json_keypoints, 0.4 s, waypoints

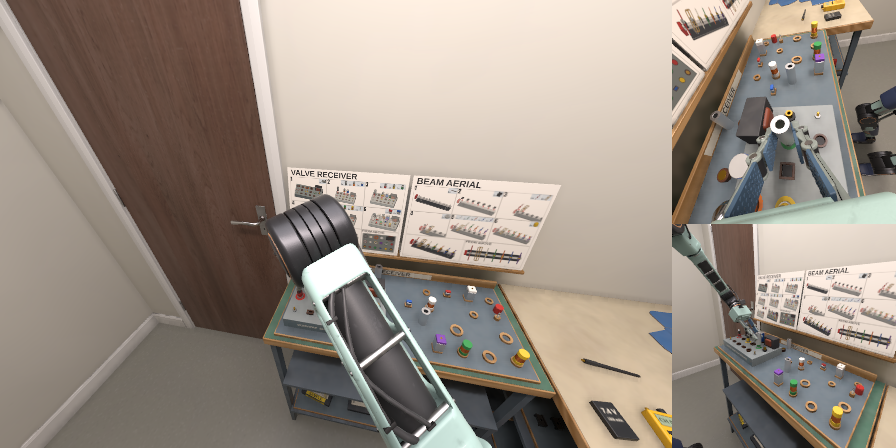R 505 168 122, 18 -69 -70, -97 -26 0, 26. Base. Camera 7 151 714, 82 15 -55, 18 -98 0
{"arm": {"points": [482.8, 250.8, 206.0, 527.0, 174.0, 121.8, 482.4, 162.3, 121.8]}, "base": [0.0, 0.0, 0.000]}

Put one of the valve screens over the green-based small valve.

{"arm": {"points": [482.8, 250.6, 198.8, 515.0, 170.8, 114.4, 494.6, 165.5, 114.3]}, "base": [-0.1, -0.1, 0.000]}
